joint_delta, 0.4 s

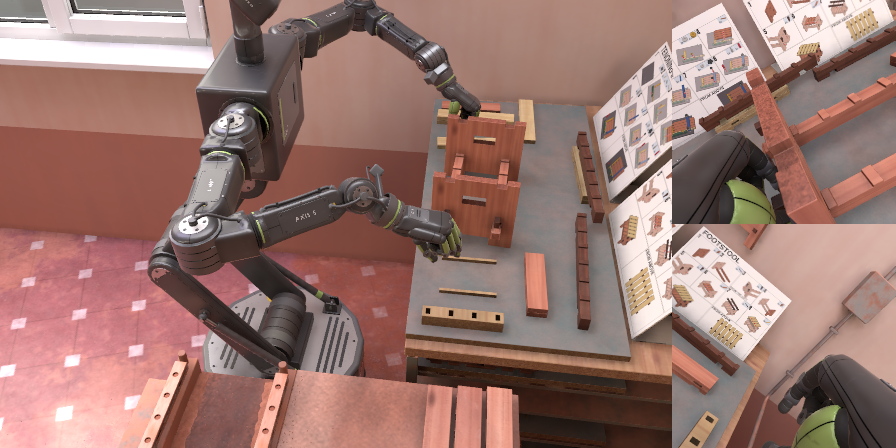R joints 93 88 -88 121 59 -46 42, 492 -368 1041, 34 2 -94, 94 6 34, 17, tips 15 25 125, 15 69 126, 7 44 75, -10 40 66, -22 39 59. L joints 79 67 -88 111 64 -48 53, 506 240 921, 0 -25 -97, -100 9 -2, 2, tips 15 -35 124, 16 -59 125, 6 -45 65, -10 -41 57, -22 -41 52. Torso joints 406. Base. Camera 508 -1369 1972, -17 74 -65, 98 19 -4

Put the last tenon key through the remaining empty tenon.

R500500500500500500500499t500500500i499500500m500500500r500500500l500500500 L497498499503493500507498t501493498i501506497m500500500r500500500l500500500 B500500500
